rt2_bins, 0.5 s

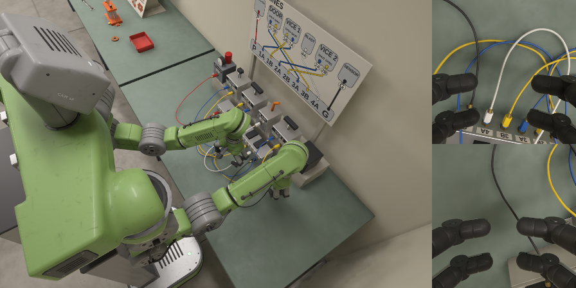R 507 -214 173, 3 7 -100, 30 95 8, 21, tips 18 -19 131, 18 19 131, -18 19 131, -18 -19 131. L 452 -13 141, 1 6 -100, -30 95 5, 45, tips 18 30 130, 18 -30 131, -18 -30 130, -18 30 131. Base. Camera 115 -415 1049, 30 45 -84, 85 -53 2

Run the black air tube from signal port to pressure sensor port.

0 114 121 130 118 130 116 212 128 128 128 128 128 128 128 128 128 128 128 128 118 135 133 117 128 140 165 128 128 128 128 128 128 128 128 128 128 128 128 128 128 128
